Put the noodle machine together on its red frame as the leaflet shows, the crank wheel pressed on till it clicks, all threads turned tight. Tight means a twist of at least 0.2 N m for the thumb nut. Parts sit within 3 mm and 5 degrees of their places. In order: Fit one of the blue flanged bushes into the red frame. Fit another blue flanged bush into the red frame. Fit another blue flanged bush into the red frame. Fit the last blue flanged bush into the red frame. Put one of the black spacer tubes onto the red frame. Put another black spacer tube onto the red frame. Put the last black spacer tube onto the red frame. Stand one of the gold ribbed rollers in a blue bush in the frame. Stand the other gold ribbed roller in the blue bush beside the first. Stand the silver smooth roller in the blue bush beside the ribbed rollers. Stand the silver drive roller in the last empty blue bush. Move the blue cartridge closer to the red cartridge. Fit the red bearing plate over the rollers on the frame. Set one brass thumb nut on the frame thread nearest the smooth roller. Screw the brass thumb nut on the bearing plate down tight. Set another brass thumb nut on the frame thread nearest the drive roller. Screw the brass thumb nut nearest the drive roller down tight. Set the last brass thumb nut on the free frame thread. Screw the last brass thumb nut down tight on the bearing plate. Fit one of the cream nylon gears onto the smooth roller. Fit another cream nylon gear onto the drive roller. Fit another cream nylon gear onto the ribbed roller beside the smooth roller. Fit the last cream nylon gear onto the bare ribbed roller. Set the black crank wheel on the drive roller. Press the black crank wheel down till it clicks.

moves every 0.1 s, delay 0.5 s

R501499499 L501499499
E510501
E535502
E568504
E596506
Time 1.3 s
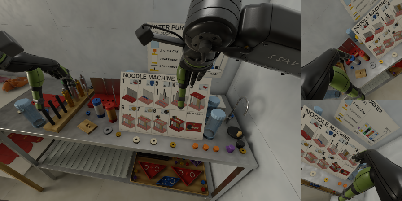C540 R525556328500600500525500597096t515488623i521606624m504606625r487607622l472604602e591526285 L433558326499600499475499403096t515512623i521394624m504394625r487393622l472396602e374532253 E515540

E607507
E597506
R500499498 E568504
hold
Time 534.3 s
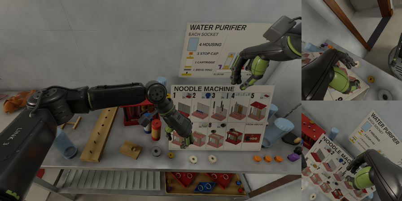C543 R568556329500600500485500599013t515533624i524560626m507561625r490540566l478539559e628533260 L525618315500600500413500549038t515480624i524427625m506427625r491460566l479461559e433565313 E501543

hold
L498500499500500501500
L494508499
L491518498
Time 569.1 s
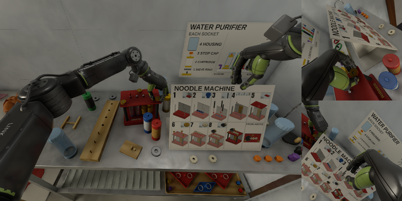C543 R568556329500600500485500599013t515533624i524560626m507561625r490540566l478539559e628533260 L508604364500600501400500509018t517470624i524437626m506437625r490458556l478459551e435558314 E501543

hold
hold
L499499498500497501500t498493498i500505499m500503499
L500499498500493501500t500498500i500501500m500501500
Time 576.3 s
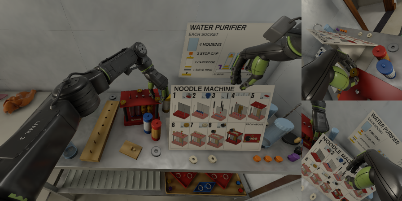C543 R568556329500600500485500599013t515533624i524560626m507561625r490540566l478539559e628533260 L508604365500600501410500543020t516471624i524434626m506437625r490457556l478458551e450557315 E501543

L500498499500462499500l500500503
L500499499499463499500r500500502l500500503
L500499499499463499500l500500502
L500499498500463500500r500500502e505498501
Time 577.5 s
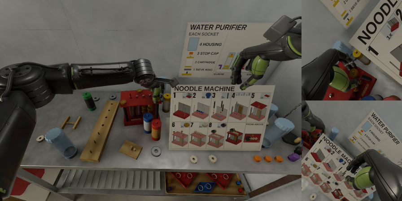C543 R568556329500600500485500599013t515533624i524560626m507561625r490540566l478539559e628533260 L508604364500600499469500405028t515474624i524431626m507432625r490459564l478460558e429547312 E501543

L499500497499452500500
L499500497499458500500
L498500497499464500500
L499499497500478500500
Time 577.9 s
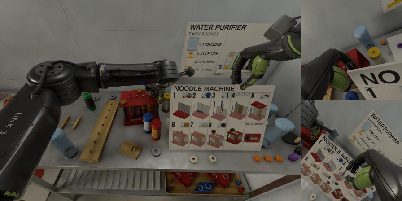C543 R568556329500600500485500599013t515533624i524560626m507561625r490540566l478539559e628533260 L508604364501600500543500410028t515475624i524431626m507432625r490460566l478461560e447546314 E501543

hold
L498499499500499500500
hold
hold
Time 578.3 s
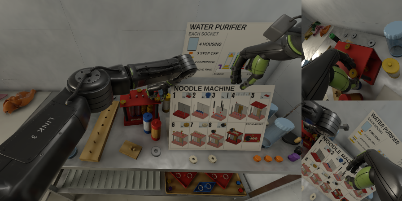C543 R567556329500600500485500599013t515533624i524560626m507561625r490540566l478539559e627533260 L508604364500600500592500460028t515475624i524431626m507432625r490460566l478461560e467551312 E501543

L499499499500501500500t500496500i500506500m500505500
L499499499500502500500
L499499498500504500500t500496500i500506500m500505500
L498499498500507500500t500496500i500501500m500504500
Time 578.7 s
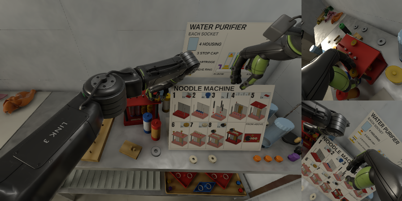C543 R567556329500600500485500599013t515533624i524560626m507561625r490540566l478539559e627533260 L508604364500600500598500479028t515475624i524431626m507432625r490460566l478461560e474552310 E501543

L499499499501520500500t500497499i499503499m500501499e479493507
L499498500501535500500t500492498i499506498m499503498r500499498l501499498
L498498500500544500500t501490497i499507498m499504498r500500497
L498498500500548499500t501493498i499506498m500503499r500500497l501500497
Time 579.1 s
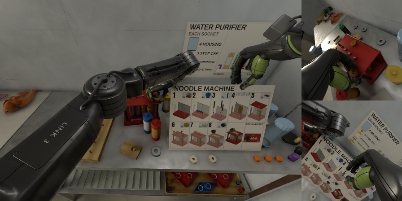C543 R567556329500600500485500599013t515533624i524560626m507561625r490540566l478539559e627533260 L508604364500600500597500478022t515472624i524435626m507435625r490460566l478461560e474552310 E501543

L499498500501551499500t501491497i499506498m500503499r500500497l501500497
L499498500501551500500t500489497m500504499r500500497
L499497500501551500500t500488497i499507499r500500497l500500498
L499497500500551500500t500487497r500500497l500500498
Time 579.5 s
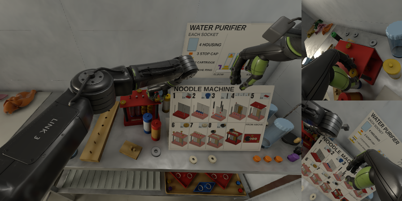C543 R567557329500600500485500599013t515533624i524560626m507561625r490540566l478539559e627533260 L508605364500600500586500450019t515471624i524436626m506436625r490460565l479461559e464550313 E501543

L499498500500550499500i499507498l500500498
L499498500500548499500r500499497l500499498
L499498500501546499500
L499498500501542499500
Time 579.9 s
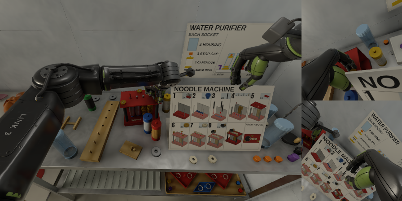C543 R568557329500600500485500599013t515533624i524560626m507561625r490540566l478539559e628533260 L508605364500600500531500405018t516471624i524437625m506438625r490460561l479460556e443549314 E501543

L499497500500540499500r500499499l500499499
L499498501500539499500
L499498501500540499500
L499498500500541500500t499488496r499499499l500499499e520510504
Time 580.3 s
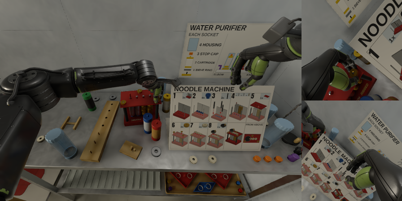C543 R568557329500600500485500599013t515533624i524560626m507561625r490540566l478539559e628533260 L509605364499600499458499409018t515470624i524437626m506438625r490460558l479460553e427551312 E501543

L499498500500542500500
L499498500500543499500
L499499499499537499500
L499499499499529500500
